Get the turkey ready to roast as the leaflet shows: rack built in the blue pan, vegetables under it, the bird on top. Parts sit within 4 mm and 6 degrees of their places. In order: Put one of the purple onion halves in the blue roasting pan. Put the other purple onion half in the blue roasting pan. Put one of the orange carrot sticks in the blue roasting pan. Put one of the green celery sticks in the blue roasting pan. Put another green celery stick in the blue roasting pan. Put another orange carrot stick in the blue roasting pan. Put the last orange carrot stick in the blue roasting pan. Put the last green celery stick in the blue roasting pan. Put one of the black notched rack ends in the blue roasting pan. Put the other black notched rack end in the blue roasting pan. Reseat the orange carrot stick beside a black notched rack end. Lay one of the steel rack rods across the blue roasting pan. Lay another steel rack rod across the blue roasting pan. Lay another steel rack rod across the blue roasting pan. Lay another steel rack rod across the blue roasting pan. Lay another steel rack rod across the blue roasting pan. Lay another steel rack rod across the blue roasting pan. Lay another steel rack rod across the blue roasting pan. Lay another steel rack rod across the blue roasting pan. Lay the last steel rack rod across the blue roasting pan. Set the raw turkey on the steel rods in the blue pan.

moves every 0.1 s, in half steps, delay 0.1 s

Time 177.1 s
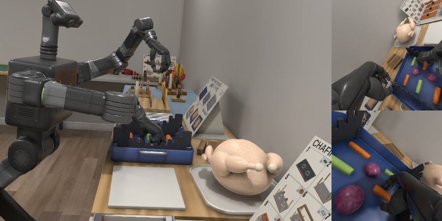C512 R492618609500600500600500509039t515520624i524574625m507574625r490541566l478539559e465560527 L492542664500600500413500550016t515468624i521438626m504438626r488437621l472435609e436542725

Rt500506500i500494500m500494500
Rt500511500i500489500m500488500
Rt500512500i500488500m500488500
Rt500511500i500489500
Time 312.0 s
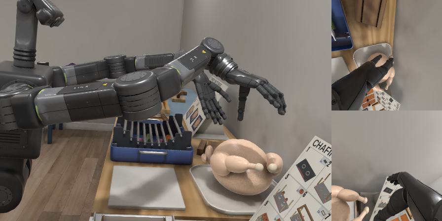C512 R567549493530594483582466455096t515488623i521605624m504606625r488607622l472604602e484535453 L557550567569501427488402487049t568412586i534354593m505343597r477354596l451376582e449538626

R505506501t500502501i500494502m500498500r500498500l500498501 L497512502i500502502m500502503r500500499l501502503
R517520501t500507501i500488501m500492500r500492500l501494503 L497530502i499507508m500508509r500505506l502506508
R534540503t500511501i500485501m500488500r500488500l501492504 L498560501i498511512m500512513r501509509l503509511
R549556503t500514501i500489500m500488500r500488500 L498580501500502500500i499506507m500511511l502508508
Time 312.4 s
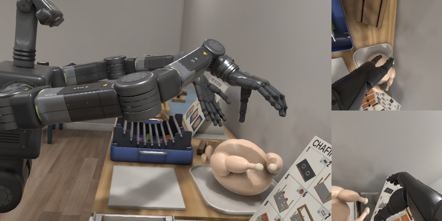C512 R569551493530594483582466455096t515490624i521600626m504604625r488604622l472602604e485536453 L557553568569501427488402487047t568412586i534356596m505345601r478356599l451378585e449539627

R553566503i500490500m500488500r500488500l500494503 L498598501i499506506m500505505r500502501l500501501
R546568503i500489500m500488500r500488500l500493503 L497598499m500502502r500502502l500501500e501548506
R526564505i500489500m500488500r500488500l500491502 L499590494i500501500r500501501l500500499e503542498
R506556506t500501498i500489500m500488500r500488500l500489501 L500574488t499499500i500501501m500502501r500503503l500502501e508538490
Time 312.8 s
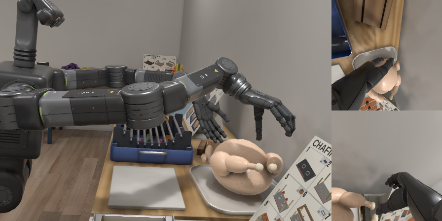C512 R579564493529594483583466455066t515505627i521584626m504588625r488588622l472593608e487543459 L557572568568501427488402487038t568412586i533365605m505355611r478362605l453384591e449549629

R491548508t500507499i500495500m500488500r500489500l500488500 L502558480t496497499i500503502m500503502r500503502l500502502e511532484
R485544507t500510500i500495500m500495500r500495500l500489500 L504550479t501500500i500500501m501500500r500501500l500501501e514528480
R489532504t500511500m500496500r500496500l500494500 L504532484m500499499e510520482
R490520503t500511500l500496500 L503520489e508512486
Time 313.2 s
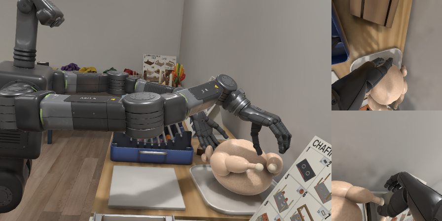C512 R579575495530594483582466455049t515510625i521575626m504574625r488575622l472578609e487548459 L558585564568501427487402487034t566411586i533367607m506358613r478366608l453386593e450556627

Rt500502500i500497500m500497500l500499500 L501508497r500499500e505506492
Rt500501500i500499500m500499500 L497502499
R498496501t500501500
Rt500507499i500498499m500499499
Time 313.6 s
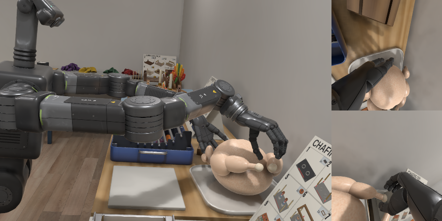C512 R579578495530594483582466455039t515517625i521571626m504572625r488573622l472575609e487550458 L559589563568501427488402487037t569412586i533365606m506356612r478364607l453387593e451557626

Rt500503500i500501500m500501500
R499500498t500502500m500501500 L497500499
R499504498m500501500 L500502496
R502512496 L503506489
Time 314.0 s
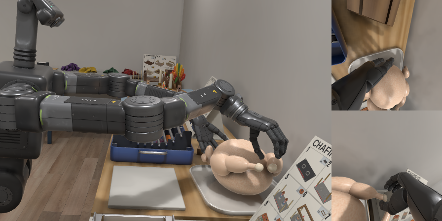C512 R579578495530594483582466455036t515521624i521572625m504572625r488573622l472575609e487550458 L559588563568501427488402487037t569412586i533365606m506356611r478365607l453387593e451557626

R506522494 L506510482500502500500
R508528493502502499500 L507514477
R509528495 L509514476
R509528495e502508508 L508510474
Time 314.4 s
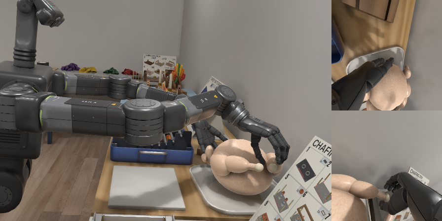C512 R580583494530594483582466454036t515521624i521572626m504573625r488573622l472575609e488552458 L560591560567501426488402487037t569412586i533365606m506356611r478365607l453387593e453559622

R507526496 L507506477
R505520497 L505502481
R502514496 L502500487
R499508498t500505500i500494500m500496500r500495500l500495500 L499498491
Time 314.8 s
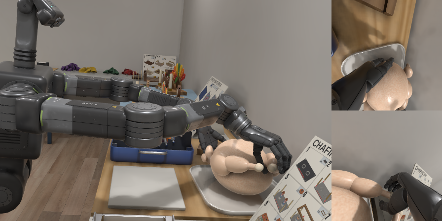C512 R582589493530594484582466454036t515521624i521572626m504573625r488573622l472575609e488554459 L562593555567501426488402487037t569412586i533365606m506356611r478363606l453387593e455560618

R497502499 L500498496
Rt500505500i500494500m500496501r500495500l500495500 L500496496i500498498r501502502
Rt500505500i500494500m500496501r500495500l500495500 Lr501503502
Rt500504500i500494500m500495500r500495500l500495500 L500496496i500501500
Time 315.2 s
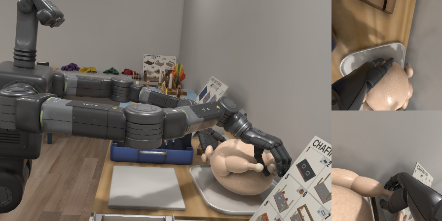C512 R583590493530594484582466454027t515526624i521567626m504569625r488568622l472570609e488555459 L563593554567502426488402487037t569412586i533365606m506356611r478363605l453387593e456560617

Rt499504500i500494500m500494500r500495500l500495500 L500496496
Rt499504500i500493500m500494500r500495500l500495500 L499496494r500503503
Rt500504500i500494500m500494500r500495500l500495500 Lr500504503
Rt500505500i500493500m500494500r500495500l500495500 L499494494m500500501
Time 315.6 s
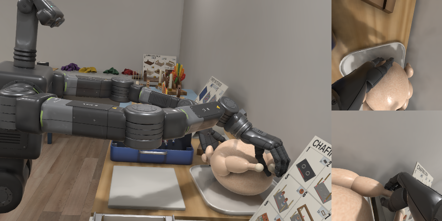C512 R583590493530594484582466454016t515530625i521560626m504563626r488562622l472564609e488555459 L563594554567502426488402487037t569412586i533366606m506356611r479363605l453387593e456560617

Rt500505500i500493500m500494500r500495500l500495500 Lr500504504
R497498502t500505500m500494500r500495500l500495500 L500494493r500504504
R494498506t500505500i500497499m500494500r500495500l501495500 L502494487m500502502
R493498511t501506498i500492497m500498499r500493500l501493500 L502494485r500505504
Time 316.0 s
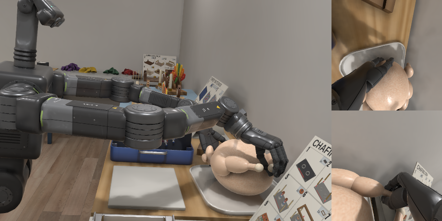C512 R583590493530594484582466454005t515535625i521555627m504555626r488556622l472558609e488555459 L563594553567502426488402486038t569412586i533366606m506354610r479363606l453387593e456560616

R492498514t502519493i499484494m500496497r500492500l500492500 L503494482496500498500
R493498516t504529485i498477490m501494495l500494500 L504492479r500506505
R494496520t505532483i497474488m501493496r501494497 L504492476m499503503
R491494524i497473487r501492496 L505492474m498504503
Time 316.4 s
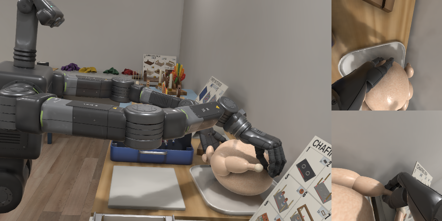C512 R582590493530594483581466453000t514540623i522555627m504551624r487550623l472550609e488555459 L564594552567504426489402485038t569412586i533365605m507354610r479363605l453387593e457560615

R490494527500496500500t506529485 L504492472i499501501r499507505
R490492527m500494497r501494497 L503490470m497505504
Rr502494497 Li499502502r499507506
R492490526t505530484i497476489r502495498 L499482475m496505504r499507506
